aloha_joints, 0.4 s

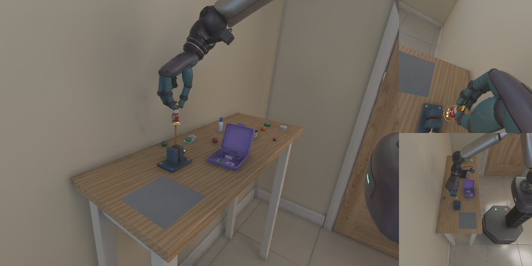R joints 23 39 28 85 23 50 -87, 591 68 182, 0 -1 -100, 34 94 -1, 7, tips 16 34 124, 24 56 125, 6 57 125, -10 42 56, -22 42 51. Torso joints 716. Base. Camera 189 494 322, 56 -75 -35, -79 -61 5
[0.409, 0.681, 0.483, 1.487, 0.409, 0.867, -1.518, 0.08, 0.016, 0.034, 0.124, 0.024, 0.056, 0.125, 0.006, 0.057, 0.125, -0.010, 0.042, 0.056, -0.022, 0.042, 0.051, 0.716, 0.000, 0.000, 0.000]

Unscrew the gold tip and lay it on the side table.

[0.288, 0.978, 0.571, 0.986, 0.093, 1.591, -2.077, 0.00, 0.015, 0.050, 0.119, 0.022, 0.049, 0.122, 0.006, 0.050, 0.121, -0.010, 0.042, 0.057, -0.021, 0.041, 0.052, 0.716, 0.000, 0.000, 0.000]
